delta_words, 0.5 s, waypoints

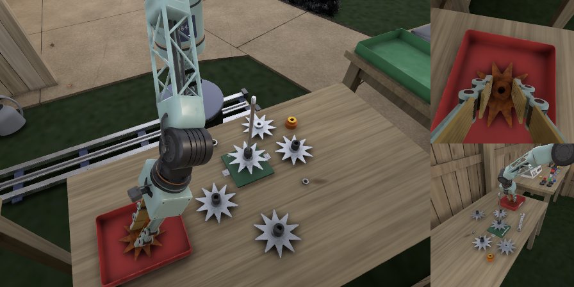R -240 692 237, -48 85 -22, -41 0 91, 39. Camera 741, -3 79 62, 100 4 0

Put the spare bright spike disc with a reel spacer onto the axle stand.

R up 12 open 19
